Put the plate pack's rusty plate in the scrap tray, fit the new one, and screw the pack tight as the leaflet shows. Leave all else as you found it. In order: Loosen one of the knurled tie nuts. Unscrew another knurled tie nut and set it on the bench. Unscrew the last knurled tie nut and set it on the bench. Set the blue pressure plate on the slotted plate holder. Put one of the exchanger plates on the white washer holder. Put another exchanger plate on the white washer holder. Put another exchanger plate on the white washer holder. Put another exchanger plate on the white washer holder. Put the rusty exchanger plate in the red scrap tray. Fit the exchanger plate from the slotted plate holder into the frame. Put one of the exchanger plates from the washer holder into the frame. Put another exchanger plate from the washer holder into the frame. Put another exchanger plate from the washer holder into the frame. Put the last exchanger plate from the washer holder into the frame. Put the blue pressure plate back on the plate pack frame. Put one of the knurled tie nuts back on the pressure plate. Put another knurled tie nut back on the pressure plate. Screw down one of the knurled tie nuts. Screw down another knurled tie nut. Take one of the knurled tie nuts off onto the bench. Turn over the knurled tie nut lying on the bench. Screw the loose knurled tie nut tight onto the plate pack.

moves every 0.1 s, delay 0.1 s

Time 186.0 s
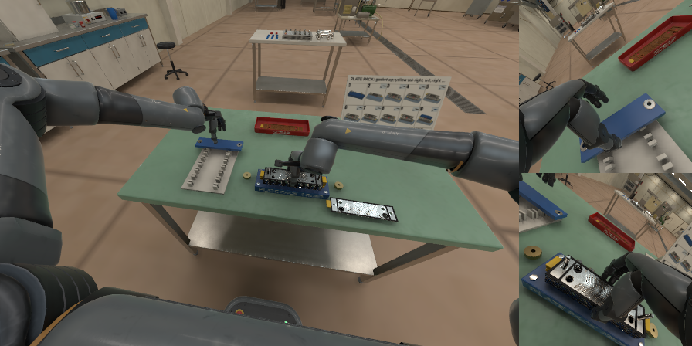C548 R528616352492600502513499599058t516506624i527581625m506581625r484580621e603542284 L455609405507600500483502402071t517497623i528410625m506409625r483410621e406525309

R504477497500501500500t501496500i501508500m500509500r499509500
R509466494500502500500t501499500
R521472489t501501500
R534486483t500502500
R542495481
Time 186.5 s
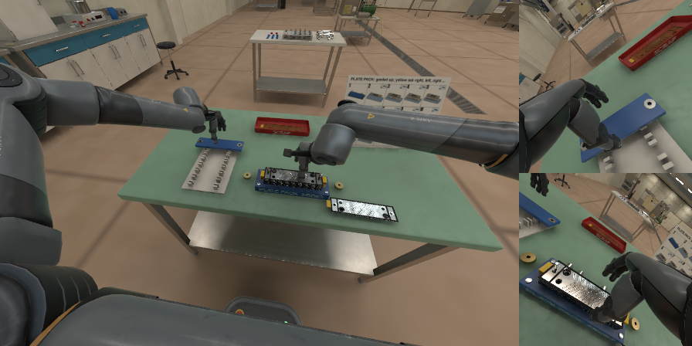C548 R537605347493600503515498599069t517503624i527589625m506589625r484589621e611535274 L455609405508600500483502402071t517497623i528410625m506409625r483410621e407525309

R546499480
R546501479
R546501479
R545503479
R544506479
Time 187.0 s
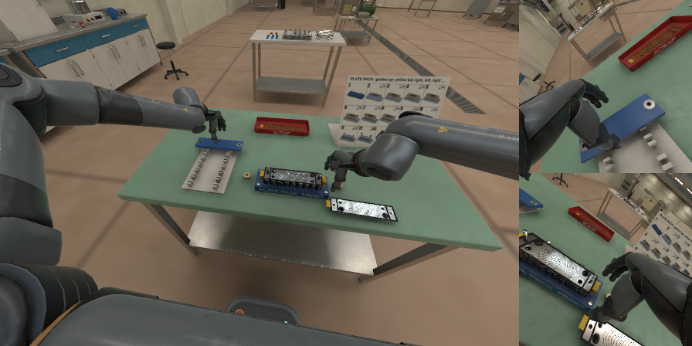C548 R561605336492600503515498599068t517504624i527589625m506589625r484589621e621531249 L455609406508600500483502402071t517497623i528410625m506409625r483410621e406525309

R543512480
R542517480
R541520479
R538519480
R524512487
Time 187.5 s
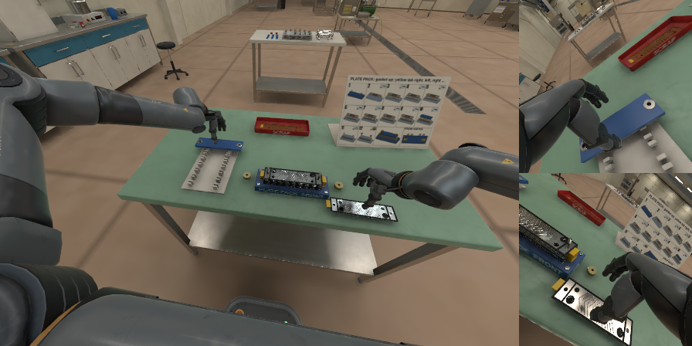C548 R584613324492600503515498599068t517504624i527589625m506589625r484589621e622527229 L455609406508600500483502402071t517497623i528410625m506409625r483410621e406525309

hold
hold
hold
hold
R500510500500501500500
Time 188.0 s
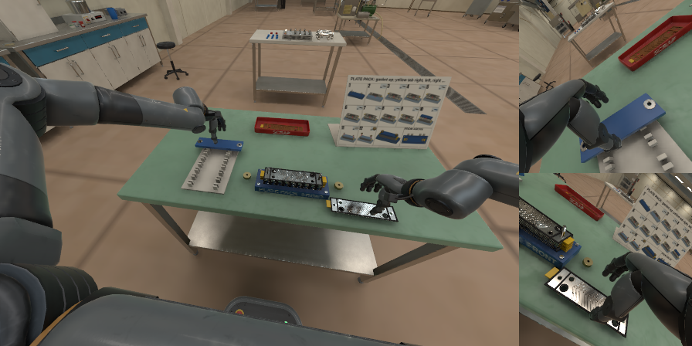C548 R586614323492600503515499599068t517504624i527589625m506589625r484589621e622527227 L455609405507600500483502402071t517497623i528410625m506409625r483410621e406525308

R501521499500502500500
R501526500500502500500 L501500500
R501524500500502500500t500502500i500498500m500497500r500498500
R501518500t500503500m500499499 L500500500
R500512499t500509500i500494500m500497499
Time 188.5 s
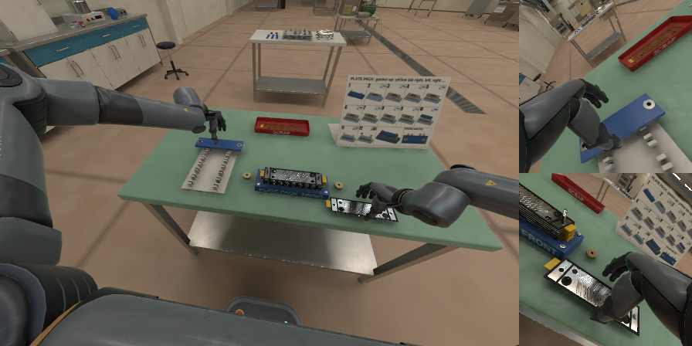C548 R586626323492600503518499598065t517506624i527587625m506588625r484587621e623531233 L455609405507600500483502402071t517497623i528410625m506409625r483410621e406525308

R499506499t500501500i500499500m500499500
hold
hold
Rt500502500i500497500m500497500r500497500
Rt500504500i500495500m500495500r500495500
Ri500495500m500495500
